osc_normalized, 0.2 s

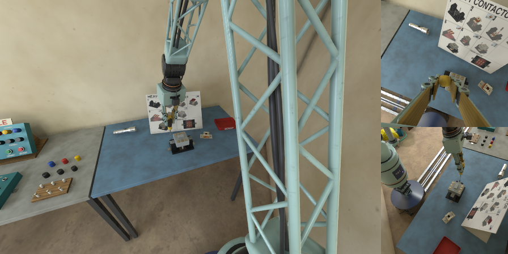R 742 64 245, 26 8 -96, 19 -98 -3, 31. Base. Head -20 38. Camera 61 180 725, 74 -27 -61, -34 -94 0

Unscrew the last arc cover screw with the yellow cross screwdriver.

[0.003, 0.004, 0.004, 0.008, -0.001, -0.284, 1.00, 0.000, 0.000, 0.000, 0.000, 0.000]
